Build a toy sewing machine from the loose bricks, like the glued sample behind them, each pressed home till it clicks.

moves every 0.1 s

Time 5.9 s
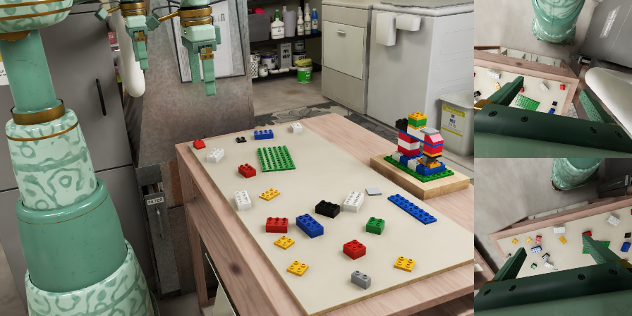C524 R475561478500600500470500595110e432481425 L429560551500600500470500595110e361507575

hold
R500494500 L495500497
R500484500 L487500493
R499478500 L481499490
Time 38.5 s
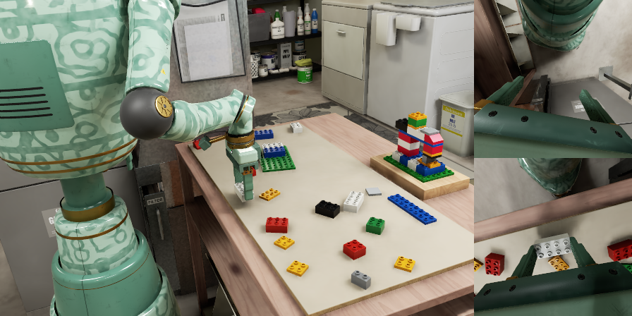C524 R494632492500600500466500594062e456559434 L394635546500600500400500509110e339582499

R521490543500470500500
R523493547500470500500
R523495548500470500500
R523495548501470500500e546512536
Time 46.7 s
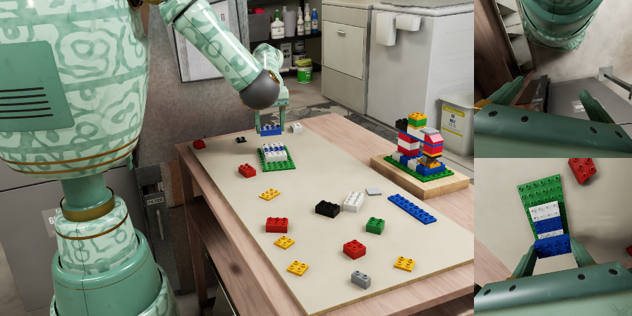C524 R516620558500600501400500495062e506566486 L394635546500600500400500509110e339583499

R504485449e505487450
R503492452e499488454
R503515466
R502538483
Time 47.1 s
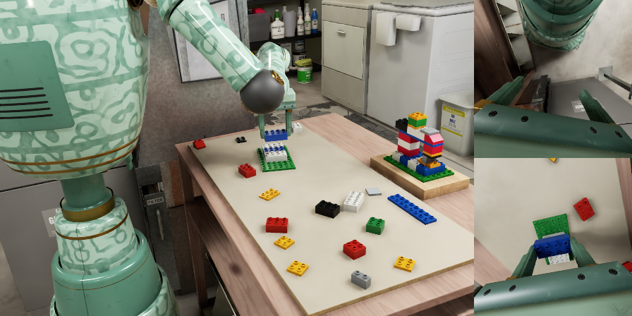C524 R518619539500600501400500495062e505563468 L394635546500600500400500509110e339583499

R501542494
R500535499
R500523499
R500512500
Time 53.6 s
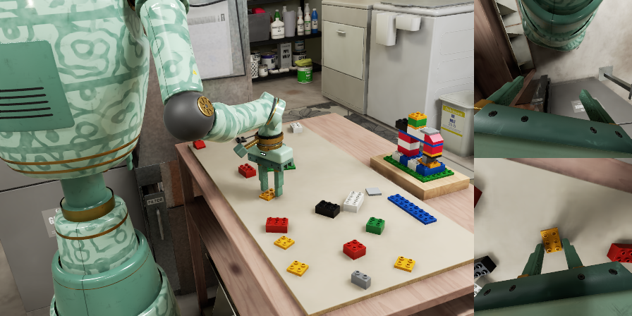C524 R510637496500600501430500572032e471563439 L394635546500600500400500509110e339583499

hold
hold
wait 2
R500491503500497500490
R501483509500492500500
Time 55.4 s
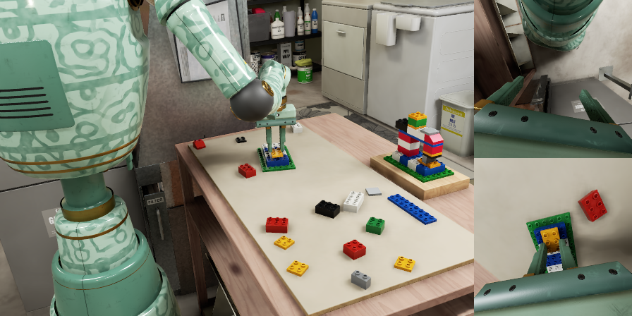C524 R518629542499600501400499495025e501567472 L394635546500600500400500509110e339583499

hold
R499501499
hold
hold
R499501498
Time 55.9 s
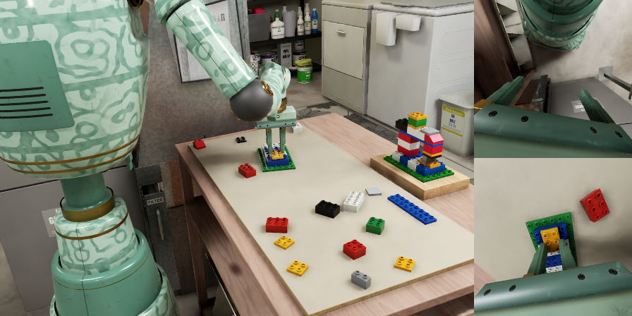C524 R518630542499600500400499494025e501568473 L394635546500600500400500509110e339583499

R499501497
R500501499
R501500501500501500500
R500500501
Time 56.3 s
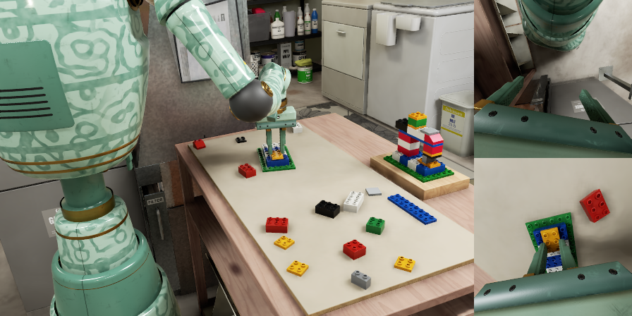C524 R518630542499600500400499495025e500568473 L394635546500600500400500509110e339583499

R498501500
R499505499
R500510499
R500513500
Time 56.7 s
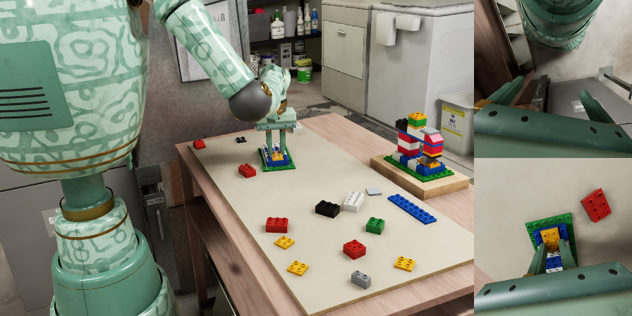C524 R518631542500600501400500495025e500568473 L394635546501600500400501509110e339582499

R499515500
R499516499
hold
R499516499
hold
R499515499
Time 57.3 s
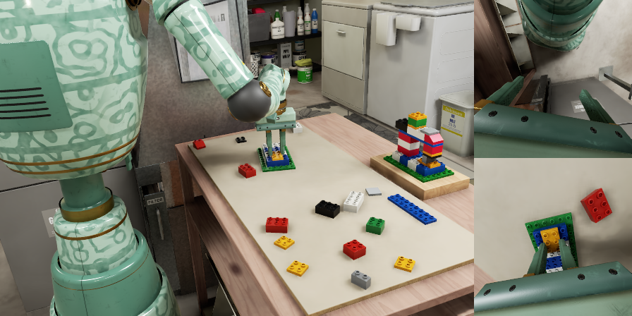C524 R518631542500600501400500495025e500568473 L394635546501600500400501509110e339582499

R499510500
R499504500
R499502500
R499501500500500501510
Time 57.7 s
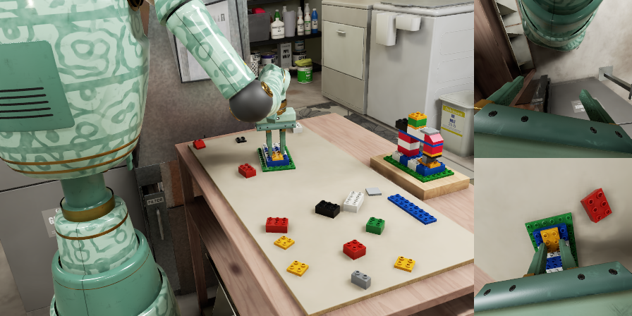C524 R518631542500600501400500495025e500568473 L394635546500600500400500509110e339583499

hold
hold
hold
R500499500
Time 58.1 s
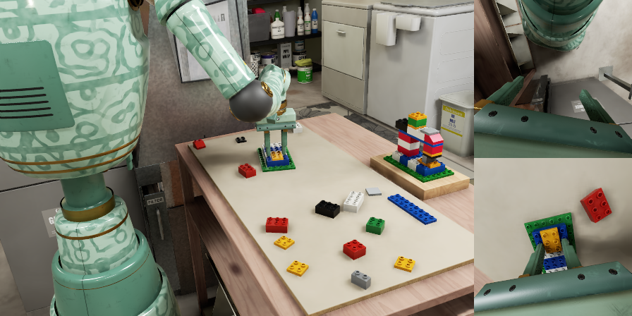C524 R518632542499600501400499495035e500568473 L394635546500600500400500509110e339583499

hold
hold
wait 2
R500500499
hold
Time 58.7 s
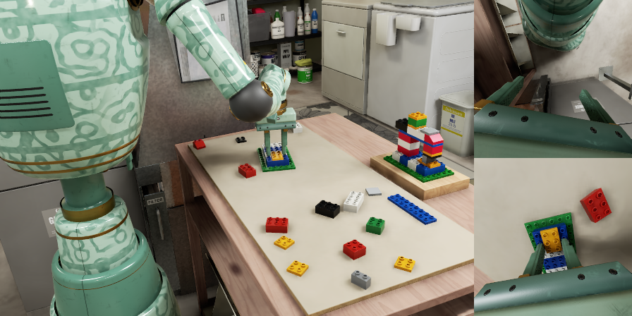C524 R518632542499600501400499495035e500568473 L394635546500600500400500509110e339583499

R500500499
hold
hold
R498490499500497500500
R494482496500494500509e503496493
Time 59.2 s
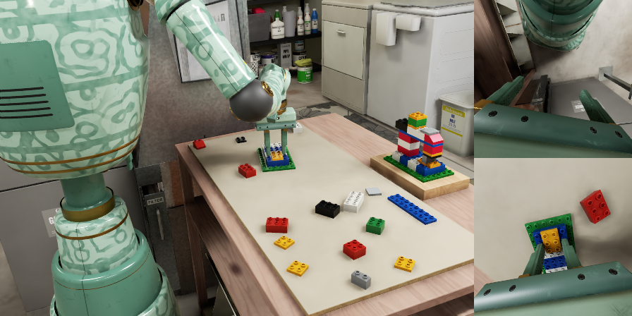C524 R518630542499600501400499494035e501567472 L394635546500600500400500509110e339583499

R482482489500489499500e499496484
R469488482500485499500e494496477
R461500478500484500500
R461510477500484500500
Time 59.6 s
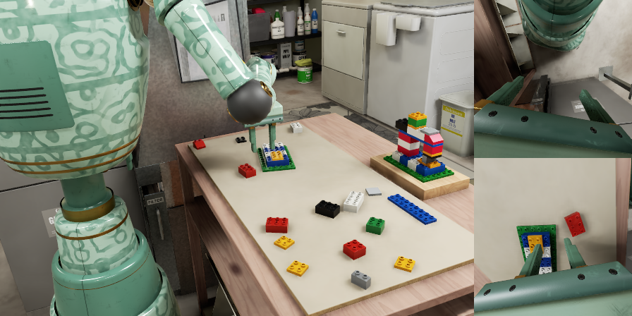C524 R506625535500600501404500474044e499566463 L394635546500600500400500509110e339583499

R468514481500484500500
R477514487500485500500
R487509493500491500500
hold
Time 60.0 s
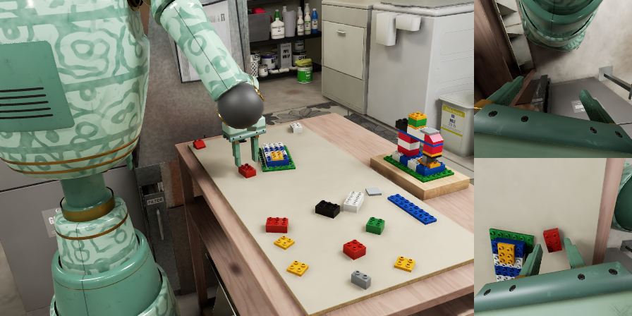C524 R496631528500600501411501455044e495565457 L394635546500600500400500509110e339583499

hold
hold
hold
R501511501499500500500
R501521502498501499500
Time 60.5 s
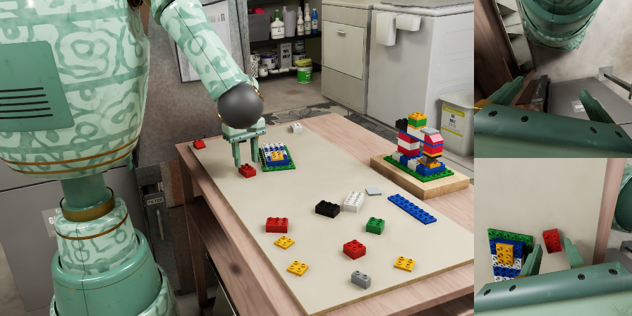C524 R496633529500600500411500454044e494565457 L394635546500600500400500509110e339583499

R500516502
R500507501
R500502500
hold
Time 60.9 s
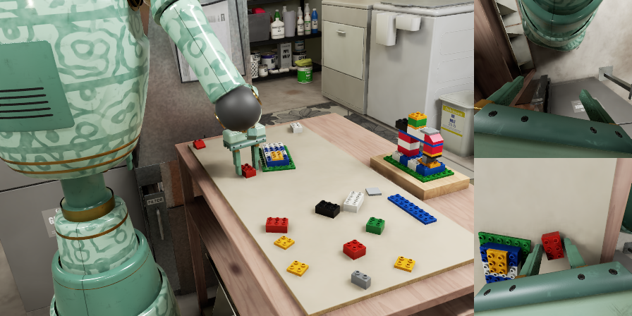C524 R496637529501600499411501455044e493567459 L394635546500600500400500509110e339583499

hold
R500500500500500500480
hold
hold
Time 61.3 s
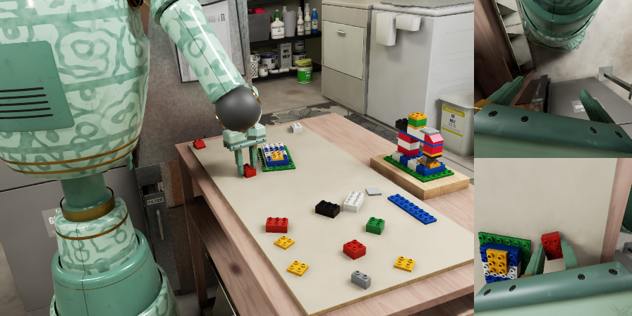C524 R496637529501600499411501455031e493567459 L394635546500600500400500509110e339583499

hold
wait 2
R501490501500502500490
R503480504500505500500e501500501
R511476515500508501500e505503512
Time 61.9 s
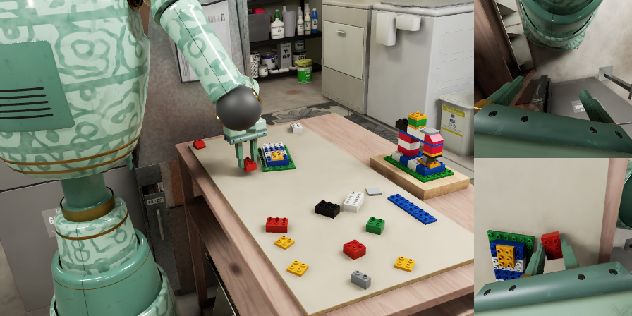C524 R497632531501600500408501460030e494567459 L394635546500600500400500509110e339583499

R519477527500511501500
R525483535500513500500
R528490538501513500500
R528495539501512500500
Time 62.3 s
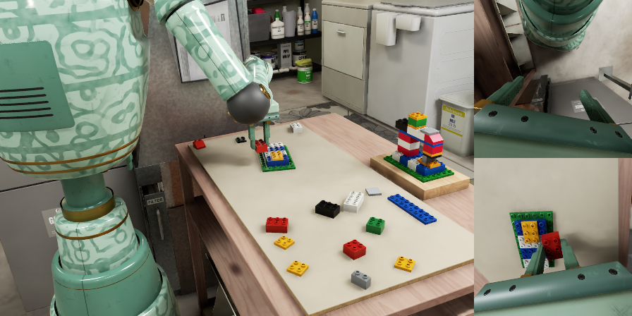C524 R508626547500600500402500479030e499569473 L394635546500600500400500509110e339583499

R528499539501512499500e505505541
R523505533501512499500
R517510524501510500500
R509511513501505500500
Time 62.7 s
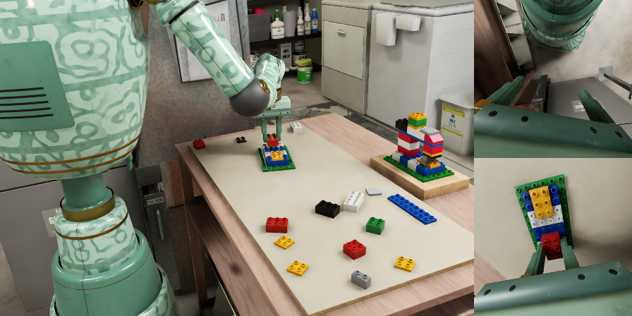C524 R517629560500600500400500494030e500570489 L394635546500600500400500509110e339583499

R503509503
R500505499
hold
hold
hold
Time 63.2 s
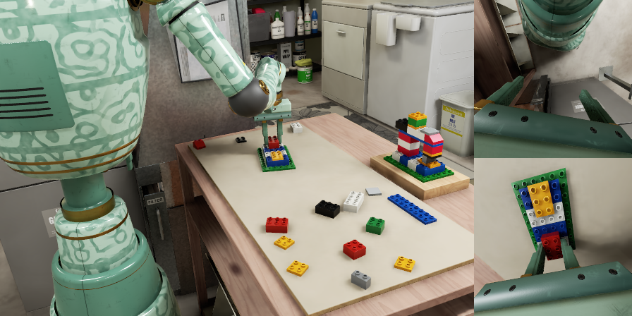C524 R517630560500600501400500494030e499571490 L394635546500600500400500509110e339583499

R500500500500501500500
R501500501
R499500500
R498500499
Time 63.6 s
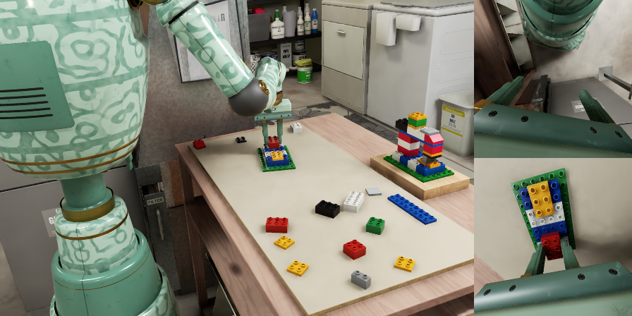C524 R517630560500600501400500495030e499571490 L394635546500600500400500509110e339583499

R500501499
R502502499
R501505500
R500510500499500499500
